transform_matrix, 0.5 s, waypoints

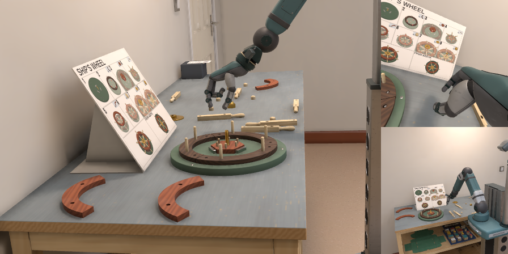R 156 -594 89, 32 -17 -93, -30 -95 7, 19, tips 15 23 124, 15 70 125, 6 44 74. Base. Camera 1647 -349 417, -94 -21 -25, -20 98 -7
matrix: 0.898 -0.298 0.323 0.156 -0.256 -0.952 -0.166 -0.594 0.357 0.067 -0.932 0.089; gripper: 0.019; thumb: 0.015 0.023 0.124; index: 0.015 0.070 0.125; middle: 0.006 0.044 0.074
base: 0.000 0.000 0.000

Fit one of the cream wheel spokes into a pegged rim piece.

matrix: 0.519 -0.752 0.406 -0.012 -0.596 -0.659 -0.459 -0.634 0.613 -0.004 -0.790 0.052; gripper: 0.020; thumb: 0.015 0.022 0.124; index: 0.015 0.071 0.125; middle: 0.006 0.043 0.075
